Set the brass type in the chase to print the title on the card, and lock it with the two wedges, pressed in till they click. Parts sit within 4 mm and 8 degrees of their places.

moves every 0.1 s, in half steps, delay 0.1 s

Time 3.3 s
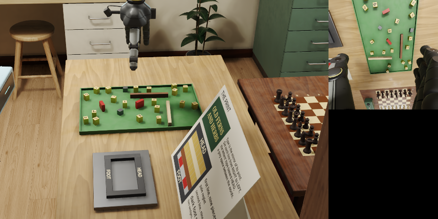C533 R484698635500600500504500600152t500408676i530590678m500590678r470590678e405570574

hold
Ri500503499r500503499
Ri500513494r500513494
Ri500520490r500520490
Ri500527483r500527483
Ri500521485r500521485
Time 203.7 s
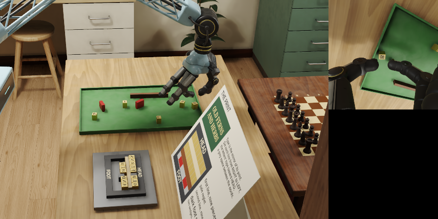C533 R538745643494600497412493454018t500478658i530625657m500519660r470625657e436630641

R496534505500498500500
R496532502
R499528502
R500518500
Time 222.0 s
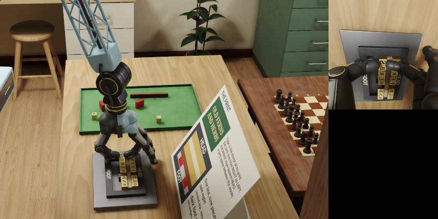C533 R478751560507600501599493513010t500481658i530594676m500515660r470595676e421579568

R501458508500496500500i500507497m500502500r500507497
R504446524500490500500t500501500i500517491m500501500r500518490
R511452556501476498500t500501500i500523486r500520488
R517468589501462498500i500519487r500517488e476488532
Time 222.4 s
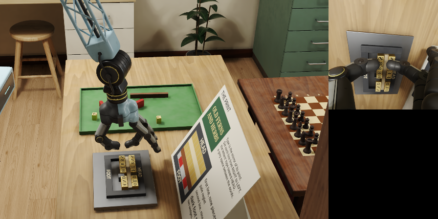C533 R478742563507600501598493518012t500481658i530606671m500516660r470607670e415575570

R523486617501450498500i500513490r500513490
R524498634500442497500i500508494r500509493
R525500637501440498500i500505496
R523500638501440498500
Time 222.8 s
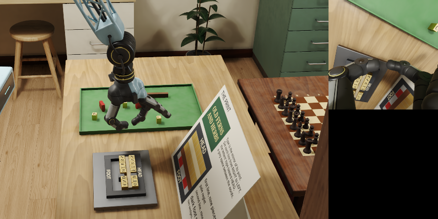C533 R483739589508600504584491554012t500481658i530624658m500516660r470623658e412574577

R526500638504440498500r500501499
R528502639504440498500
R529500638504440498500
R525500640504440498500
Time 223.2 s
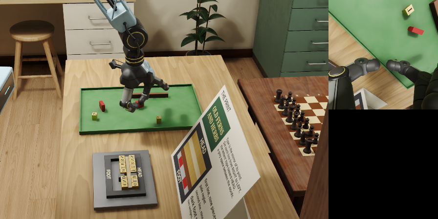C533 R488739619505599508552490585012t500481658i530624658m500516660r470624657e418578584

R525504640504440498500
R526512635506442499500e548544537
R525522624506446499500
R522528606506454499500
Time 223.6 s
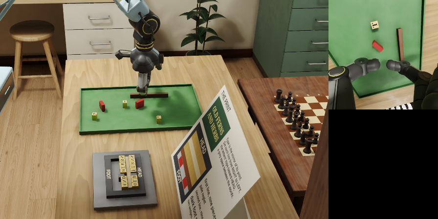C533 R493741648501599512511488599012t500481658i530624657m500516660r470625657e427586592

R514524571503470500500
R506516536503486500500
R501506511
R503502500501498498500
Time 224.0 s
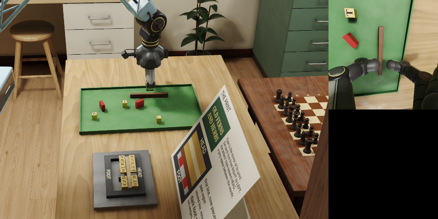C533 R496745662498599513491487599012t500481658i530624657m500516660r470625657e434595598

hold
hold
R498508499
R498520499500502500500
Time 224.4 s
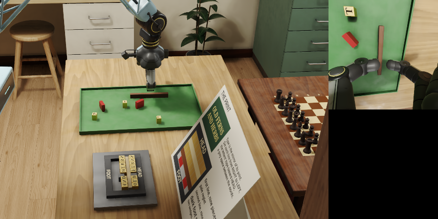C533 R496746662499599514491486599012t500481658i530624657m500516660r470625657e435595598

R500530500
R501534498501502498500
R500532497
R498526499
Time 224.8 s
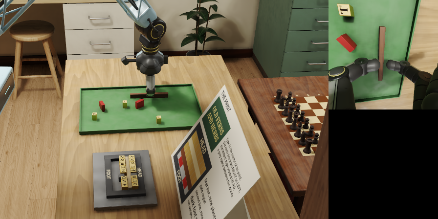C533 R496752661499599514492486599012t500481658i530624657m500516660r470625657e437598599

R500518500
R500510500
hold
hold
